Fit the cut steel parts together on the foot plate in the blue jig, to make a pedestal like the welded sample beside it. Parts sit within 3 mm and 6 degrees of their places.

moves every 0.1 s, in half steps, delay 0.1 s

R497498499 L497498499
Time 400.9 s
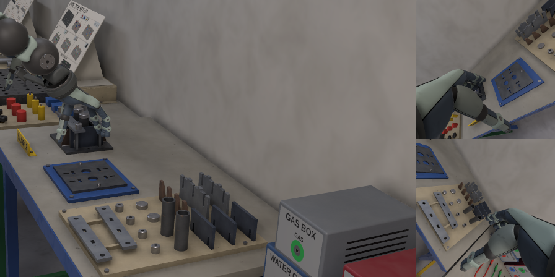C520 R440617574499600500575500566081t513490603i518589604m503590605r489590602e361548566 L384619677500600500425500434080t513510603i518411604m503411605r489410602e298554654

hold
Li501500500r500509501
Lm501500500r500536496
Li502500500m502500500r502554473
Lr502546457
Lr502523461
Lr501505479
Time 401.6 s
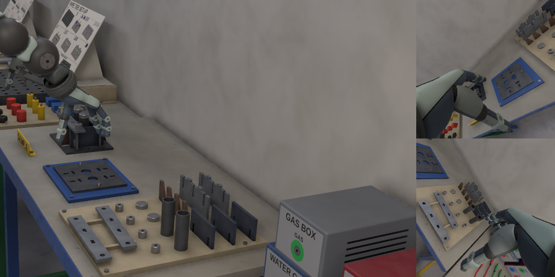C520 R440617574499600500575500566081t513490603i518589604m503590605r489590602e361548566 L384619677500600500425500434080t513510603i519411604m505411605r491462580e298554654

Lr500501493
Lr500500496
Lr500499496
Ri501500500r500491501
Rm501500500r500464495
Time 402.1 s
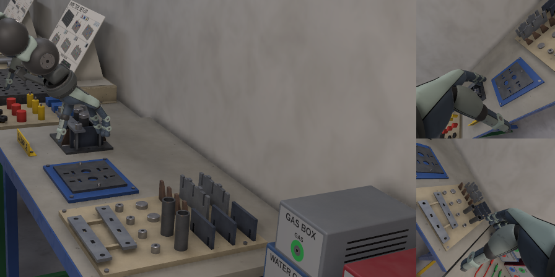C520 R440617574499600500575500566081t513490603i518589604m503590605r489590602e361548566 L384619677500600500425500434080t513511603i520411604m505411605r491467557e298554654

Ri502500500m502500500r502446473
Rr502455456
Rr502478459
Rr501496477
hold
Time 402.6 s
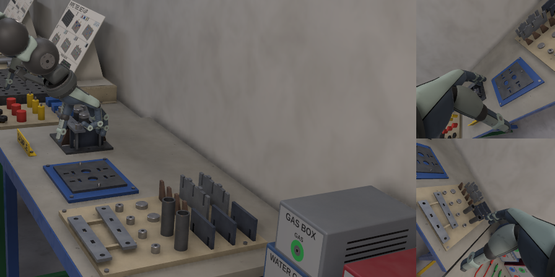C520 R440617574499600500575500566081t513490603i520589604m505590605r491534570e361548566 L384619677500600500425500434080t513511603i520411604m505411605r492466555e298554654

Rr500500497
B503500498
B509500494
B519500489
B528500484
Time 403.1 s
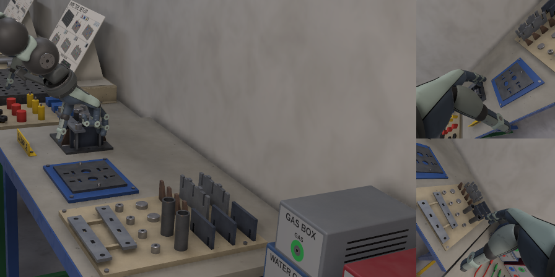C520 R441616574500600500576500565081t513489603i520589604m505590605r491534556e362548567 L386619677500600500424500435080t513511603i520411604m505411605r492466555e300554655

L507504503 B536499479
B543499475
B548499472
B550499470
B551498470
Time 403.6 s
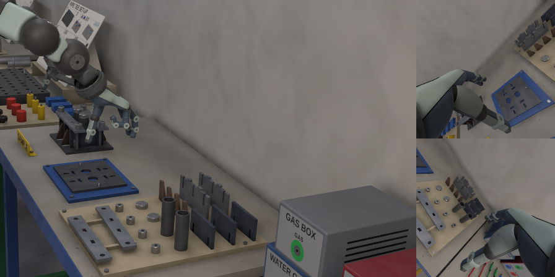C520 R458617576499600500581500559081t513489603i520589604m505590605r491534555e378548575 L411619683500600500419500441080t513511603i520411604m505411605r492466555e324554668

B551498470
B548499471
R498500497 B544499474
B538499477
B531499482
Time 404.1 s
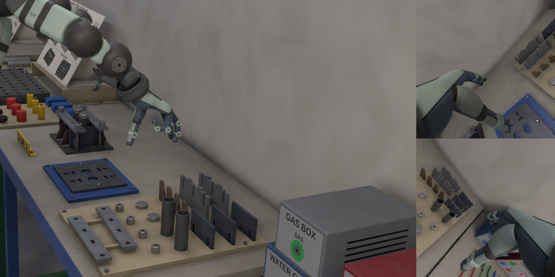C520 R479617575499600500587501549081t513489603i520589604m505590605r491534555e399548582 L445620687500600500413500450080t513511603i520411604m505411605r492466555e355554681

B523500487
B514500492
hold
hold
R486506511503490498500t500501500i500497501m500499500 L504518491t500499500i500503501m500501500 B500500500
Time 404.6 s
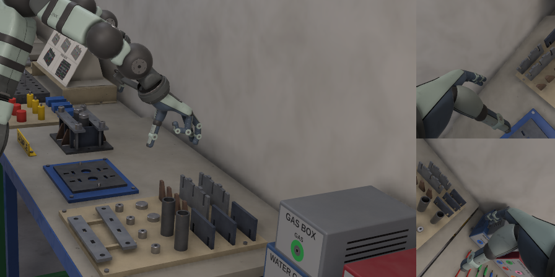C520 R488617574499600500589501545081t513489603i520589604m505590605r491534555e408547585 L459619687500600500411500454080t513511603i520411604m505411605r492466555e369553685

R480520529507476493500t500504501i500493501m500496500 L519544486t500496501i500507501m500504500
R479538549512464490500t500507501i500490501m500492500 L537574479t500493501i500510501m500508500
R470548561514454489500t500509501i500489500m500490500 L547594473t500491501i500511500m500510500
R460550568518446487500t500511501i500490500m500489500 L548604467t500489501i500510500m500511500
R453552572521440484500t500511500i500490500m500489500 L546608464t500489500i500510500m500511500
